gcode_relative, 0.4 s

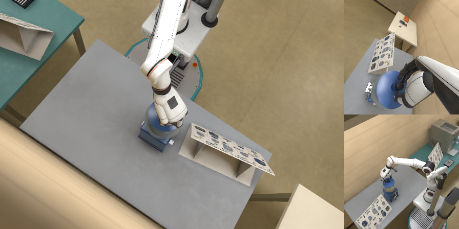R 535 248 1164, -5 -17 -98, 30 94 -18, 43, tips 21 34 177, 34 98 178, 8 99 178, -14 57 94, -30 55 84. Base. Camera 898 313 2263, -31 -3 -95, -52 84 14

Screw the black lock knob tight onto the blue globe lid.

G91 G1 X-1.5 Y0.6 Z0.6 A0.2 B-0.2 C37.5 S43.2
